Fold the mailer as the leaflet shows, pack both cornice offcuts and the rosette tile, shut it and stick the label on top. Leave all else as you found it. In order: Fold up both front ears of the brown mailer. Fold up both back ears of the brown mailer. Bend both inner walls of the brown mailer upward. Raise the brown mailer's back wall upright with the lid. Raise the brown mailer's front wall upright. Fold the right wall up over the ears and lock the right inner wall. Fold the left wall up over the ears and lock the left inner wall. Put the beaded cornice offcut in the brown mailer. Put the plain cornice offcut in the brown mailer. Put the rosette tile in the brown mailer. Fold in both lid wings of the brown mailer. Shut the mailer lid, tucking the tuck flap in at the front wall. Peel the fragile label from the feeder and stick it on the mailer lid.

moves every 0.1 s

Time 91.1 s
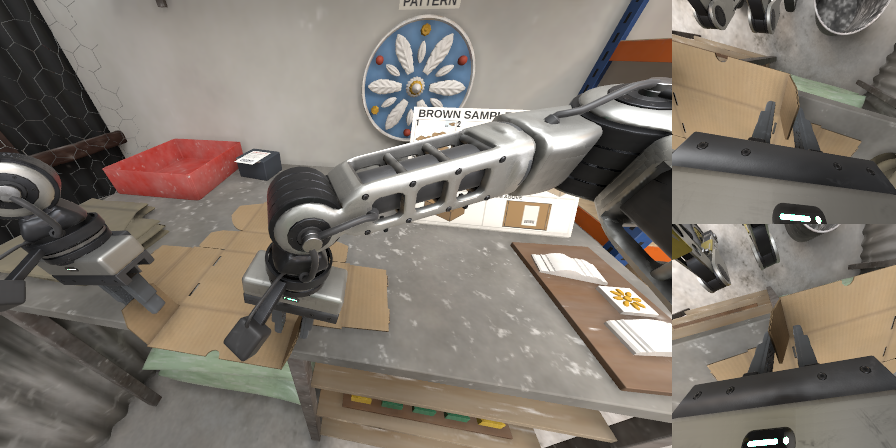C537 R482581290483599503403483514018e562516300 L424581299517599498403517515012e370528243 E500537

hold
hold
R503500500 L501500500
R512500503500499500500 L510500502500499500500
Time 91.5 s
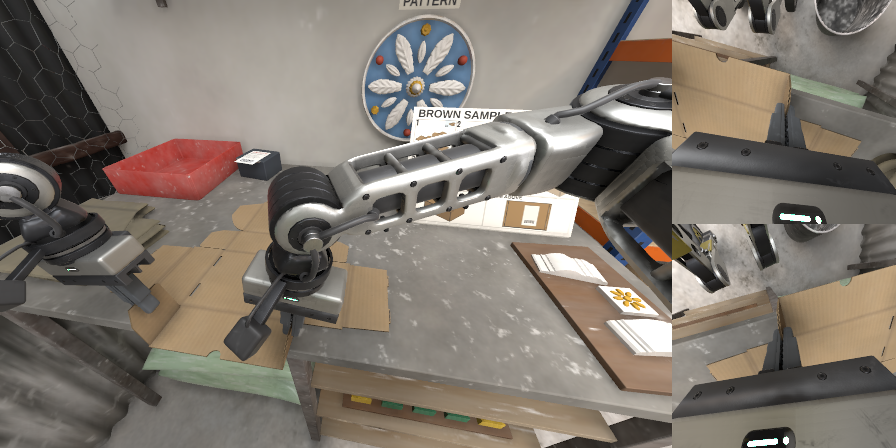C537 R483581290483598503403482514002e563516300 L424581299517598498403518515002e370528243 E500537

R523500507500498499500 L521500503500498500500
R532501510500497499500 L530500505500497501500e508487525
R537501511500497499500 L535500505500497501500e510485529
R540500512500497499500 L538500506500496501500e514484533
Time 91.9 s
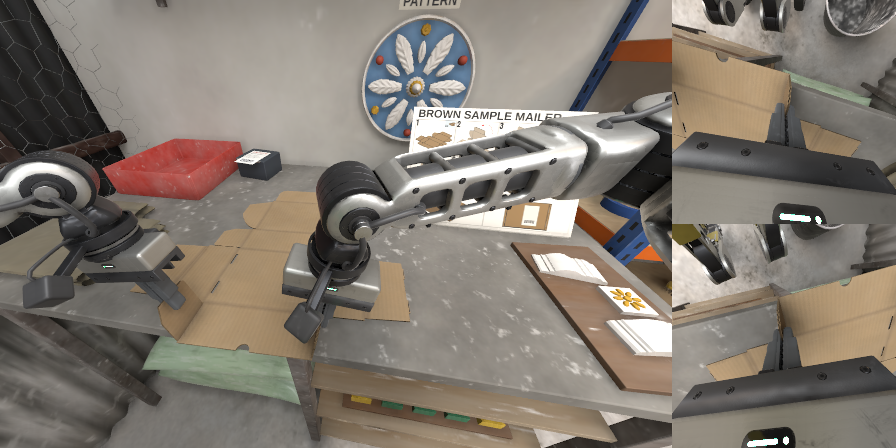C537 R495581294482598503402482511002e576517298 L436581300518598498402518511002e373524253 E500537

R541500513500496499500 L540500506500496500500
R542500513500496499500e539502482 L540500506500496500500
R542500513500496499500 L540500506500496500500
R540500513500497499500 L539500506500497501500
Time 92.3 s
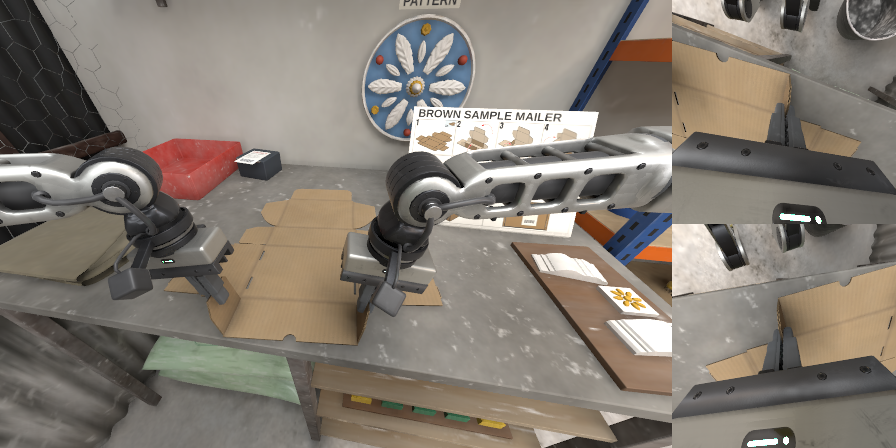C537 R512581300482598501402481505002e594519290 L453581303518598499402518505002e381518267 E500537

R537500512500497498500 L537500506501497501500
R533500511500497498500 L533500506501497500500
R527500509500498499500 L527500505500497500500
R516500505 L516500503
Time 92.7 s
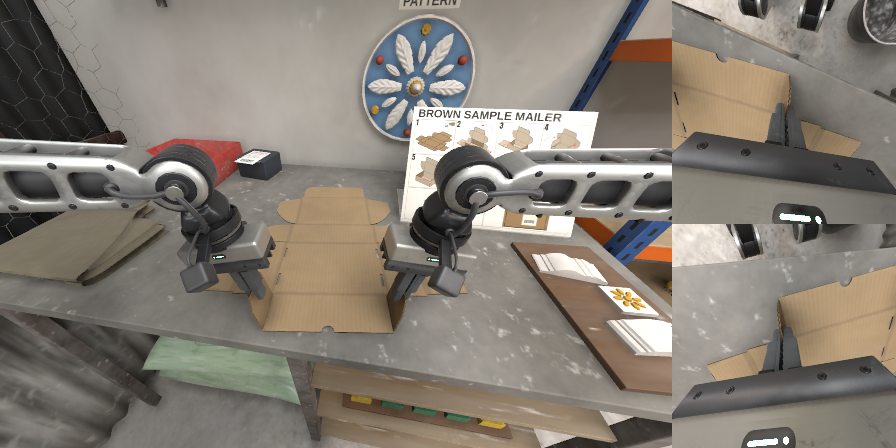C537 R526581304482598501402482501002e604522282 L467581305518598500402518501002e391515279 E500537

R506500502
hold
hold
R500500500500500500522 L500500500500500501522
